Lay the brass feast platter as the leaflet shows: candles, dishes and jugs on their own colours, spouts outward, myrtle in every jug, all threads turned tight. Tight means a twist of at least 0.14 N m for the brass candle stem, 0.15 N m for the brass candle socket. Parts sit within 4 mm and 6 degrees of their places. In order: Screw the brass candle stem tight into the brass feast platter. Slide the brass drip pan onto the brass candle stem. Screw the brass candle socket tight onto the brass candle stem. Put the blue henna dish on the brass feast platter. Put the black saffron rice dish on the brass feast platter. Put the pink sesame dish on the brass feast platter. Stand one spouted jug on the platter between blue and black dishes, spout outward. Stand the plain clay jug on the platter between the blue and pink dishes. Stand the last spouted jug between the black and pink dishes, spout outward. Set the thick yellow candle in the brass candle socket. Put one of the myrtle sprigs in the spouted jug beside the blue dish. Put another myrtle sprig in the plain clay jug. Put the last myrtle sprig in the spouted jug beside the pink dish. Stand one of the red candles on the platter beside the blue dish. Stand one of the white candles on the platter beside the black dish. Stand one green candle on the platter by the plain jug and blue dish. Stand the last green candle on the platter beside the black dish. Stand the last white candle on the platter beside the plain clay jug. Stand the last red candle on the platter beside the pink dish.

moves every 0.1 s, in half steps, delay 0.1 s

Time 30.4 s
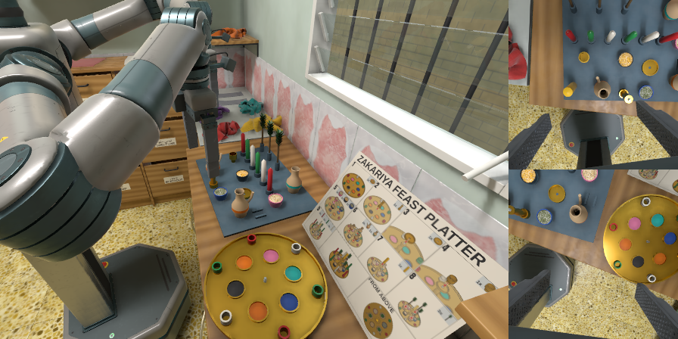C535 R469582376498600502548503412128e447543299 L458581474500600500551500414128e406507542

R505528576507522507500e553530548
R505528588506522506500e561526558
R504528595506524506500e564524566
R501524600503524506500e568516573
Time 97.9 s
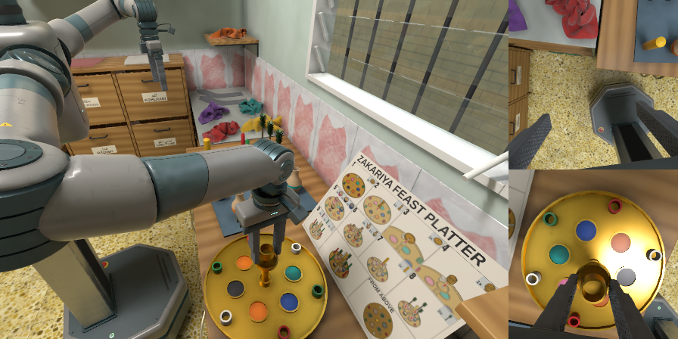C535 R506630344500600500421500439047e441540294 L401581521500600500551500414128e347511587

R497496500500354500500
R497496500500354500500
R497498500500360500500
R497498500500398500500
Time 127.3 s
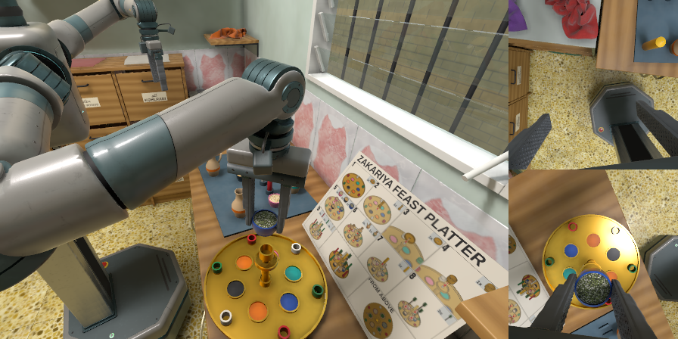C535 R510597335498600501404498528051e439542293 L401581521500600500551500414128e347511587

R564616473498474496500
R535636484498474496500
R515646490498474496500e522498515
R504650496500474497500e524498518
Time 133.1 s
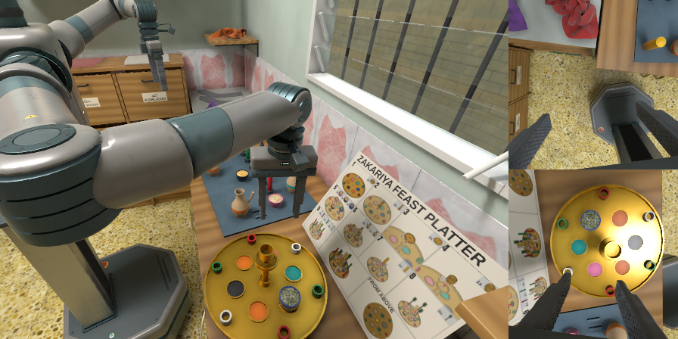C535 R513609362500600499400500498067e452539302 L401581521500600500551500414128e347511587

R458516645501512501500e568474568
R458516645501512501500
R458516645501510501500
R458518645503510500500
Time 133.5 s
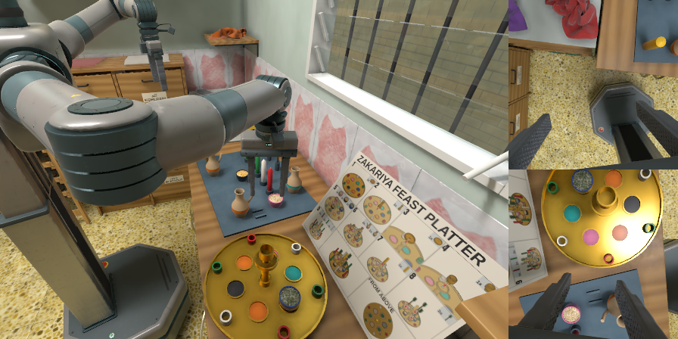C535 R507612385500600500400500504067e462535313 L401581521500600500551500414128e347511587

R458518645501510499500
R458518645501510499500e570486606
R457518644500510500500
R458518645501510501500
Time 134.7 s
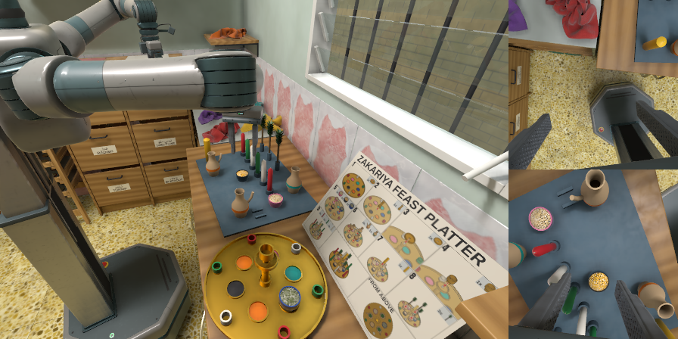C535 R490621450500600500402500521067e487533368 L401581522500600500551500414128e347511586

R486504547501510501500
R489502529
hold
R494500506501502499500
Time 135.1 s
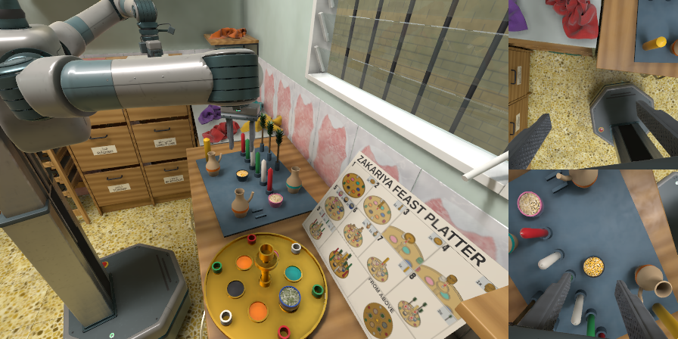C535 R488622457500600500403500525067e488534374 L401581521500600500551500414128e347511586

hold
R497498500
hold
hold
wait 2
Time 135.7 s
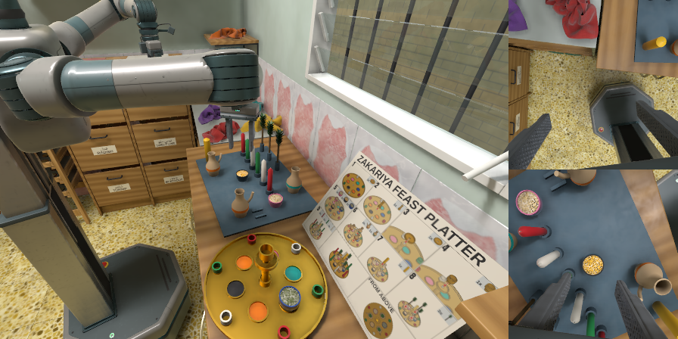C535 R488622457500600500403500525067e488534374 L401581521500600500551500414128e347511586

R500500497
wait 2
R500516497
R500534497
R500560497
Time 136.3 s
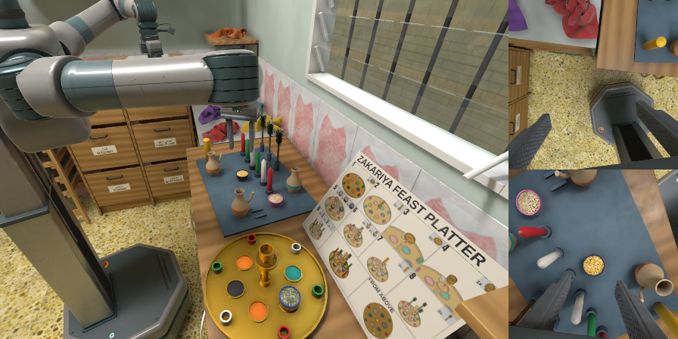C535 R488624457500600500403500526067e488535374 L401581521500600500551500414128e347511586

R499582499
R497606497e502560521
R499622499e501568523
R499616499e499566521
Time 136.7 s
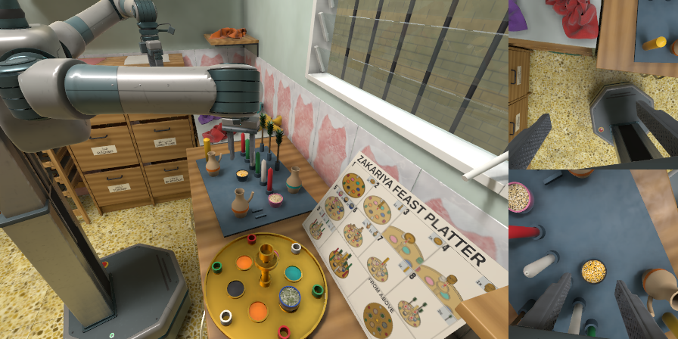C535 R488639457500600500403500526067e489543376 L401581521500600500551500414128e347511587

R497600497e498558520
R497572497
R499546499
R499526499
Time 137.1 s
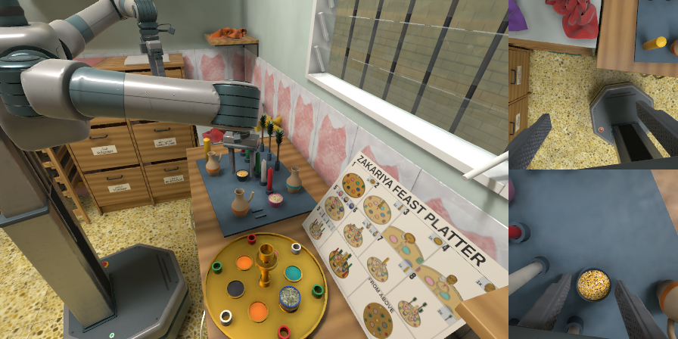C535 R488652457500600500403500525067e488550379 L401581521500600500551500414128e347511587

hold
R499504499
hold
R499500499500500500460
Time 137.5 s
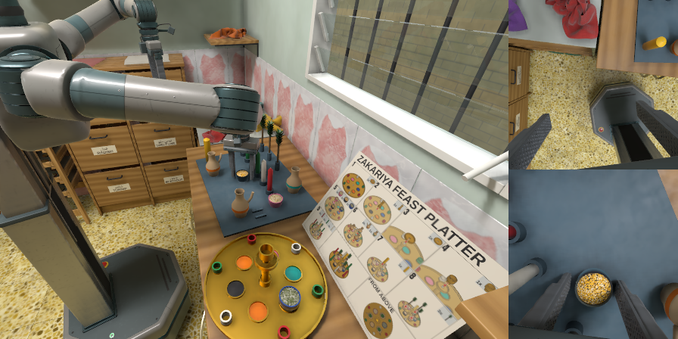C535 R488655457500600500403500525067e488552379 L401581521500600500551500414128e347511587

R499498499500500500460
R499498499500500500460
R499498499500500500490
R499498499500500500490
R499498499500500500490
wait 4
R499488499
R497474497
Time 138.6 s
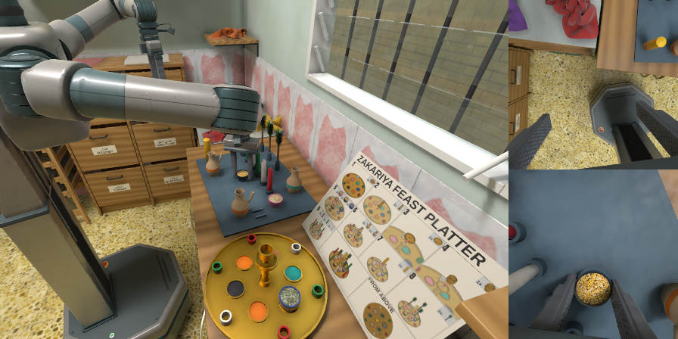C535 R488655457500600500403500525051e488552379 L401581521500600500551500414128e347511587

R496446496500502500500
R494422492
R490396479500504500500
R483382459500506500500e499432449 Le501502499
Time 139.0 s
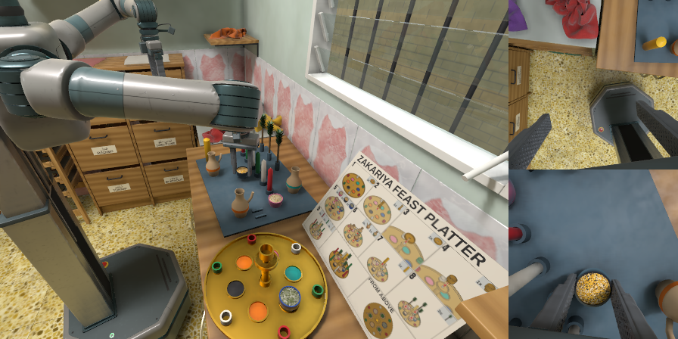C535 R488649456500600500403500526051e488549377 L401581521500600500551500414128e347511587

R474384431
R465400406500506500500
R456430384499506501500
R450458370499508501500
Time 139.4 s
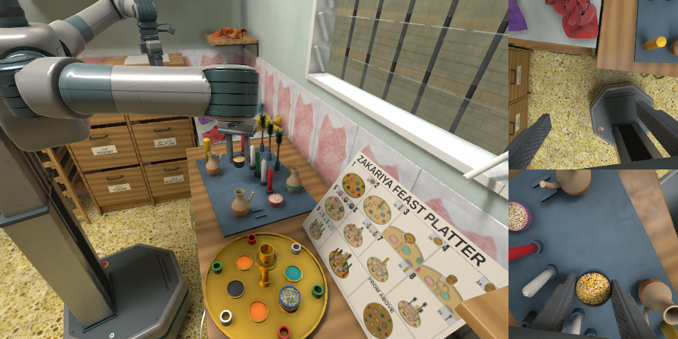C535 R484629446501600501404501529051e486537361 L401581521500600500551500414128e347511587

R447482361499508501500
R446500360499508501500e453504367
R446508357e443510366
R447514358499506501500e435514366
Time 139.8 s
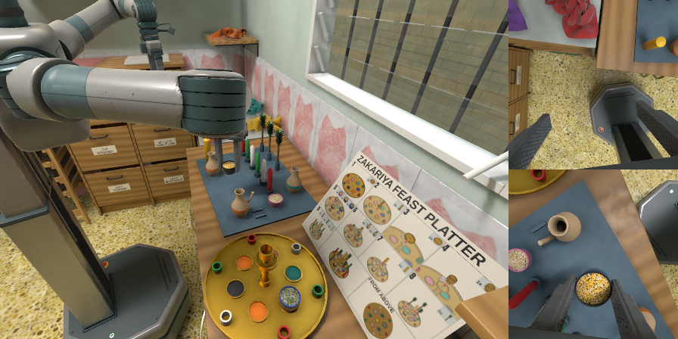C535 R476626424501600501406500533051e479537339 L401581521500600500551500414128e347511587

R450514358499506501500e423518363
R454516357499508501500e412520363
R458516355
R465518354499506501500
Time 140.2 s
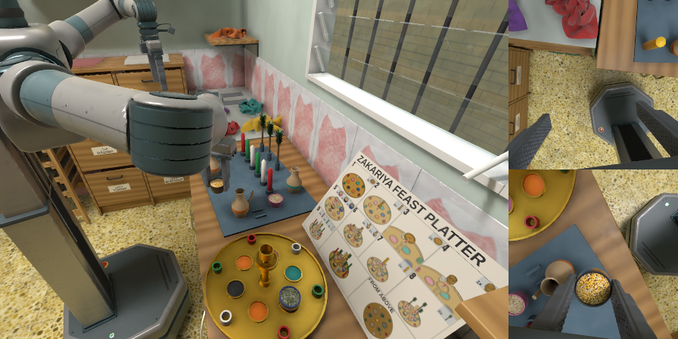C535 R469629402500600501407500537051e465540316 L401581521500600500551500414128e347511587

R477520353499506501500
R488520353500508500500
R505522356499508499500
R521524357499508499500e372518414
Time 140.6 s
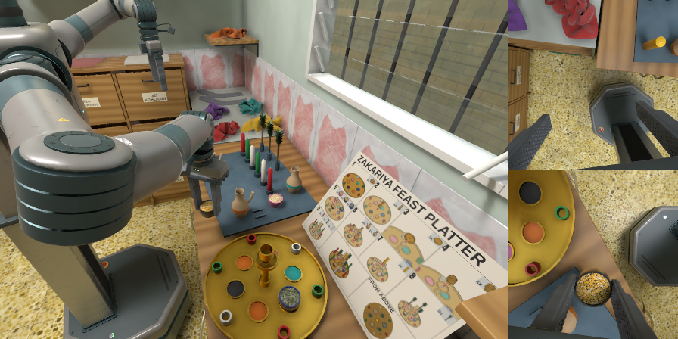C535 R466632379500600501408499540051e443544296 L401581521500600500551500414128e347511587

R544524365497506500500e397516437
R562526371497506500500e421512455
R578530381499506499500e451508476
R582538388499508499500e471506487
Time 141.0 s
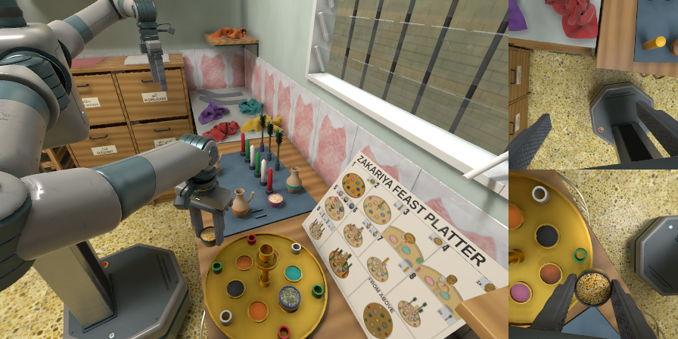C535 R473637357499600501410499543051e429546287 L401581521500600500551500414128e347511587

R576546403499508499500
R562552421499508499500
R543552447
R525550465499506499500
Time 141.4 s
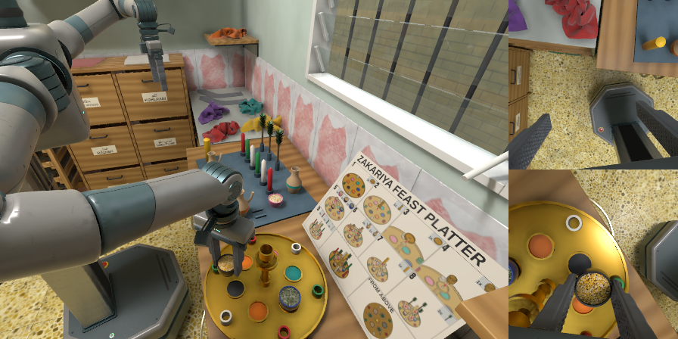C535 R485644342499600501412499547051e428546287 L401581521500600500551500414128e347511587

R512538484
R504526493499506499500
hold
hold
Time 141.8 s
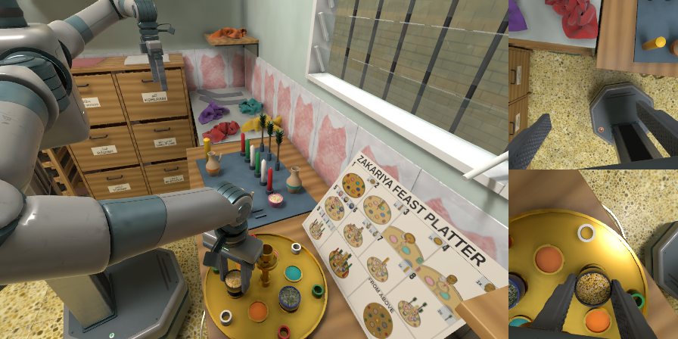C535 R487651339499600500413500549051e430546288 L401581521500600500551500414128e347511587

hold
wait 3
R497496503
hold
hold
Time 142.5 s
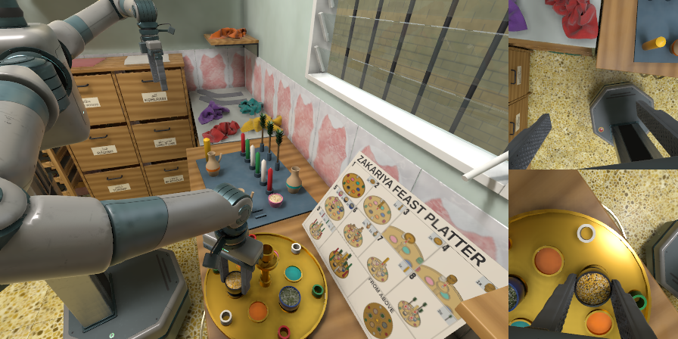C535 R487651339500600500413500550051e430546288 L401581521500600500551500414128e347511587

hold
R496502502
R496508502
R496514502
R496516502
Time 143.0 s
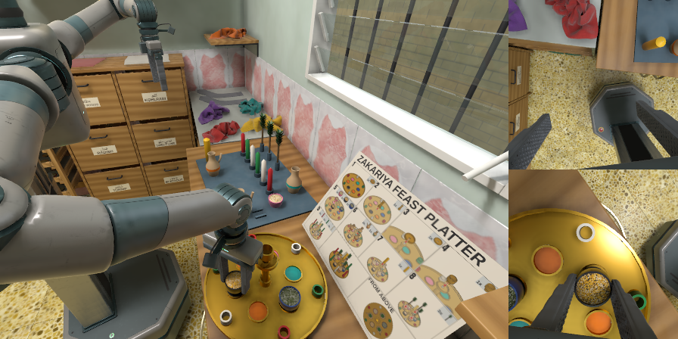C535 R487652339500600500413500550051e431546288 L401581521500600500551500414128e347511587

R497514500
R497512500
R497506500501500499500
hold
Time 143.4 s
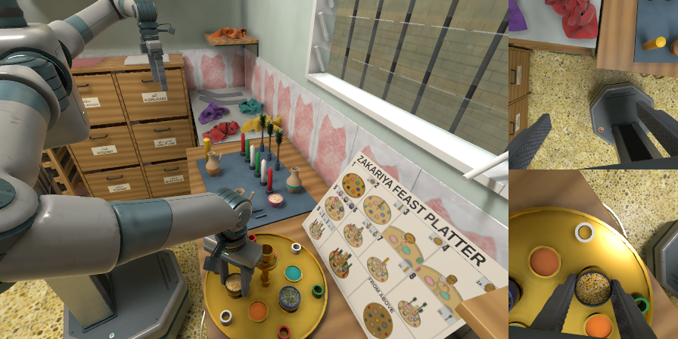C535 R487655339500600500413500550051e432546289 L401581521500600500551500414128e347511587

hold
hold
hold
R497500500500500500516
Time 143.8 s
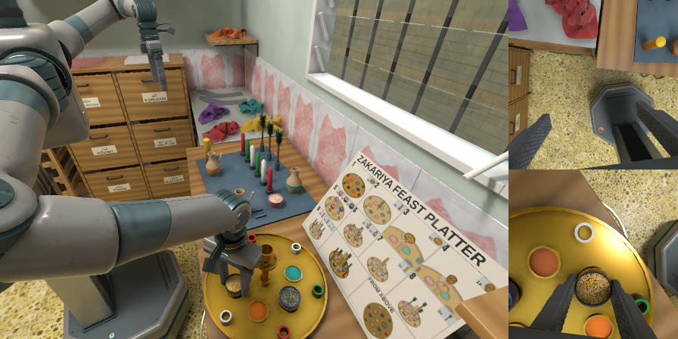C535 R487655339500600500413500550051e432546289 L401581521500600500551500414128e347511587

hold
hold
R499496501
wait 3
R497484500
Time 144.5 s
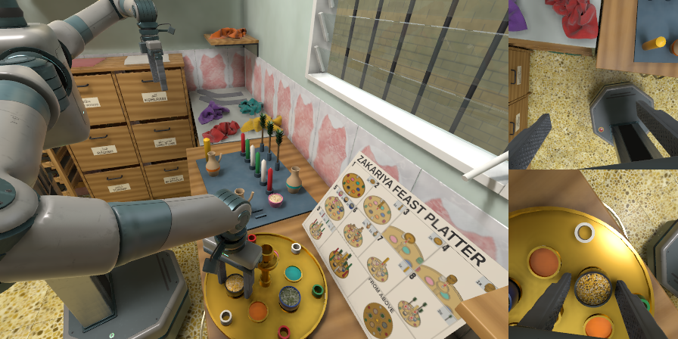C535 R487655339500600500413500550067e432546289 L401581521500600500551500414128e347511587

R497466500
R496440502500496500500
R496418504500494500500
R497394509500488500500e469508487
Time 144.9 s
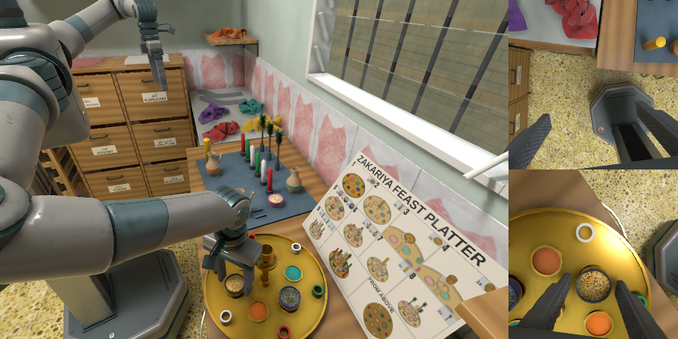C535 R487650339500600500413500549067e429546287 L401581521500600500551500414128e347511587

R496378516500486500500
R494372533500482500500
R488378553499482501500
R485404582499482501500
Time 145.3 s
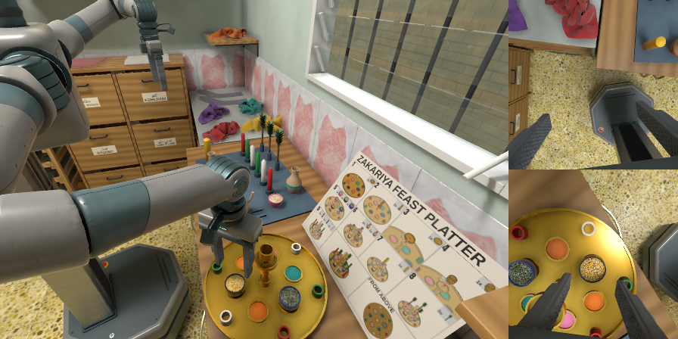C535 R487631342501600501409500542067e425546286 L401581521500600500551500414128e347511587

R484436606499482501500
R493470626499482501500
R506492636500480500500
R524504637500480500500
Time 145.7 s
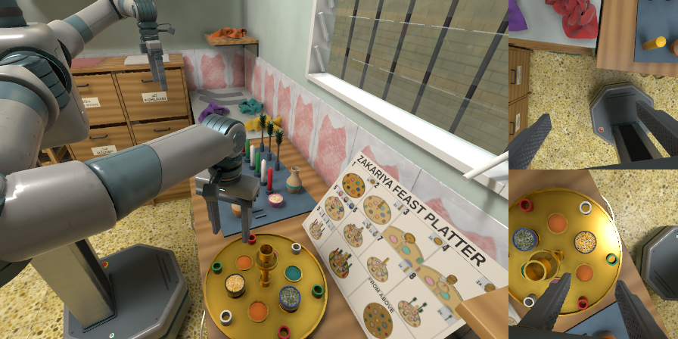C535 R486622358500600500406500533067e437543292 L401581521500600500551500414128e347511587

R538508633501482501500
R551510629501482501500
R560510626501482501500e613480608
R568510623501482499500e606480612
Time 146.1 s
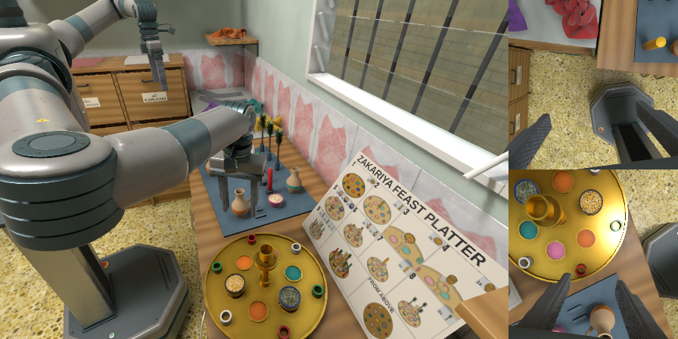C535 R492623379499600500403499523067e457541307 L401581521500600500551500414128e347511587

R574508620501482499500e599482617
R576510617501482499500e589486618
R578514616501482499500
R576526611501482499500
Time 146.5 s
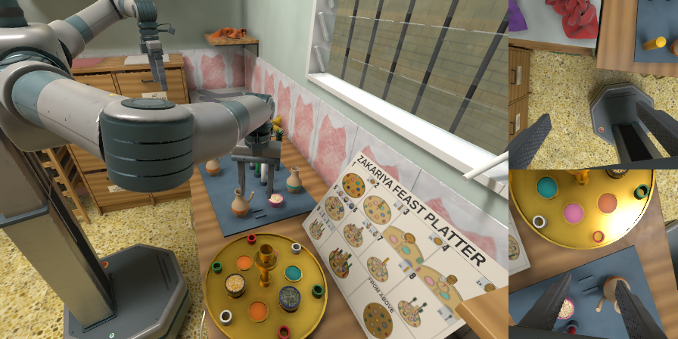C535 R504625398499600500401499513067e472538325 L401581521500600500551500414128e347511586

R573540606500482497500
R559554589500482497500
R545564568500482497500
R528564543501482499500
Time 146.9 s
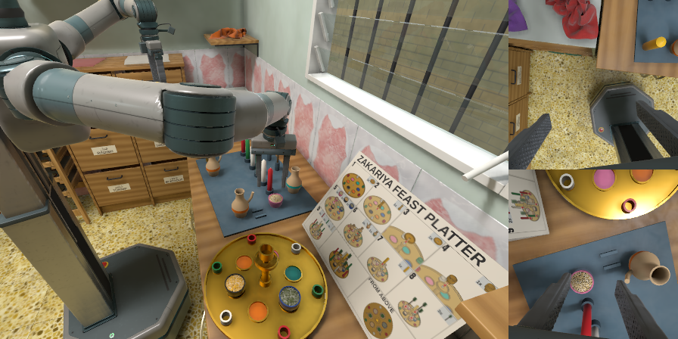C535 R516632414499600499400499503067e481541342 L401581521500600500551500414128e347511586

R516556524501482499500
R506540511501484499500
R502526504501486499500
hold
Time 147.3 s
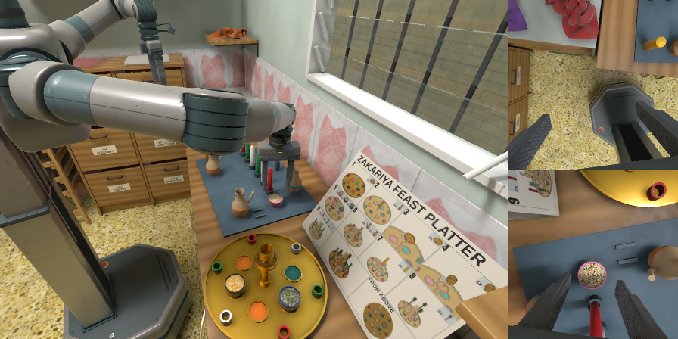C535 R519641419499600500400499494067e483545347 L401581521500600500551500414128e347511586

hold
hold
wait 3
R497498497
hold
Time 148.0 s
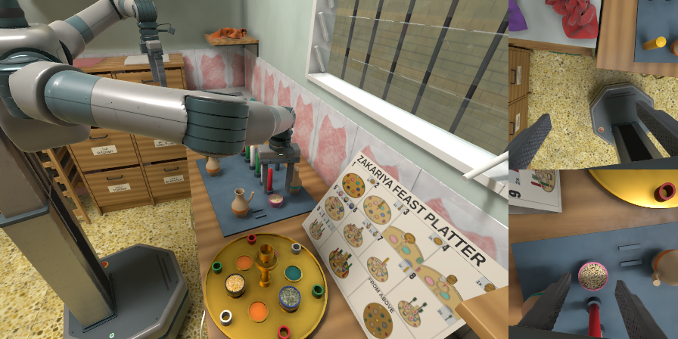C535 R519642419499600500400499491067e482545347 L401581521500600500551500414128e347511586

hold
hold
R497514500
R497532500
R497552500e505522518
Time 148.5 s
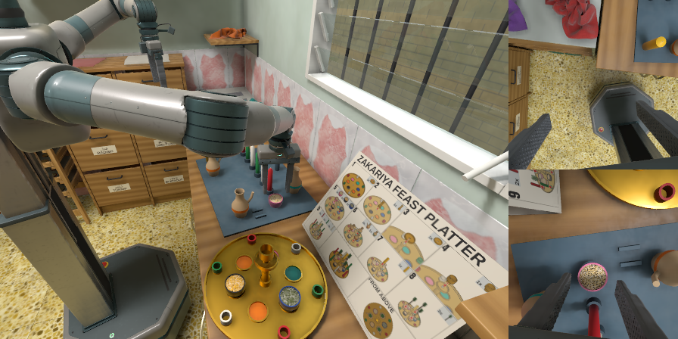C535 R519643419499600500400500491067e483546347 L401581521500600500551500414128e347511586

R497562500e506524522
R499554501
R499542499
R499524499
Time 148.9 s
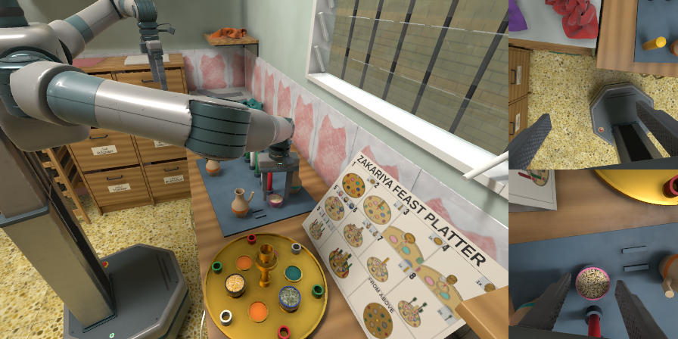C535 R519651419499600500400499491067e483549349 L401581521500600500551500414128e347511587

hold
hold
R497500500
R497500500501500499460
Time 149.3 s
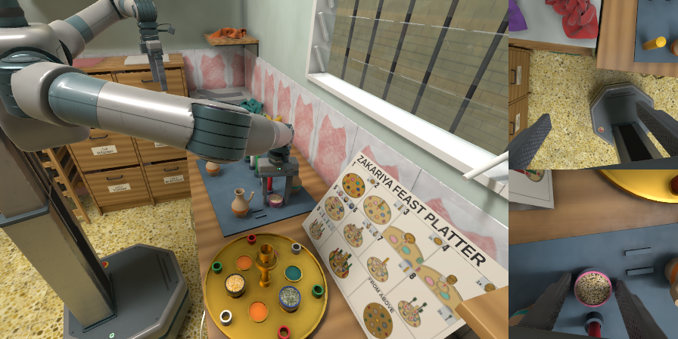C535 R519655418499600500400499491067e483550350 L401581521500600500551500414128e347511587

R497500500501500499460
R497498500500500500460
R497498500500500500490
R497498500500500500490
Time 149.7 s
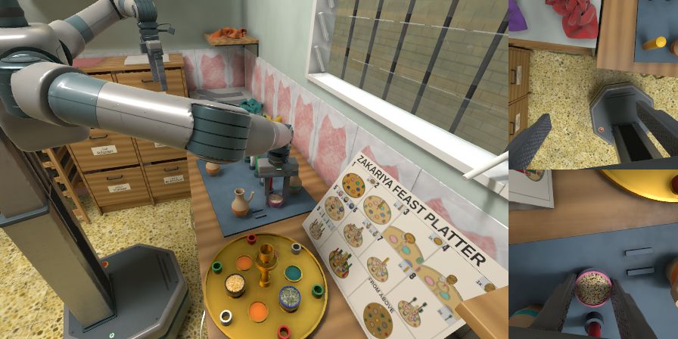C535 R519655419500600501400500491051e483550350 L401581521500600500551500414128e347511587

R497498500500500500490
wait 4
R499488499
R497476497
R497456486
R494442469499498499500
R491440437
